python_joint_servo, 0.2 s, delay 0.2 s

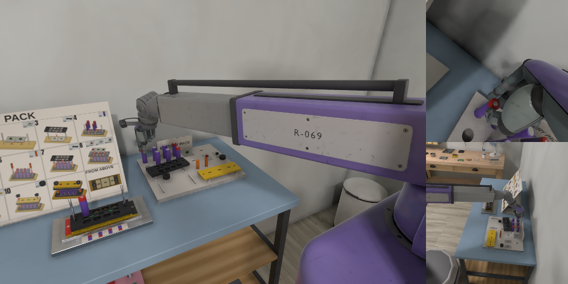R joints -16 82 247 -15 -47 24, 856 209 889, 0 0 -100, 100 -3 0, 11, tips 15 36 122, 24 62 123, 6 61 123, -8 30 75, -17 31 67. Torso joints 691. Base. Camera -9 408 1317, 79 -45 -42, -50 -87 0
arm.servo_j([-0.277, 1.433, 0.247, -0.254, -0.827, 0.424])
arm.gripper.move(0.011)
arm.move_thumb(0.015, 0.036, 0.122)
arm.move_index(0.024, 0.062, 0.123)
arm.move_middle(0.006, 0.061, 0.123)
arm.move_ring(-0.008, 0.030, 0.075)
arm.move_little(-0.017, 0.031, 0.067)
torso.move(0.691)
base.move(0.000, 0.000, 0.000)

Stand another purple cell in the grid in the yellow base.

arm.servo_j([-0.279, 1.506, 0.241, -0.240, -0.898, 0.402])
arm.gripper.move(0.000)
arm.move_thumb(0.016, 0.046, 0.118)
arm.move_index(0.023, 0.056, 0.122)
arm.move_middle(0.006, 0.054, 0.120)
arm.move_ring(-0.008, 0.029, 0.070)
arm.move_little(-0.016, 0.030, 0.060)
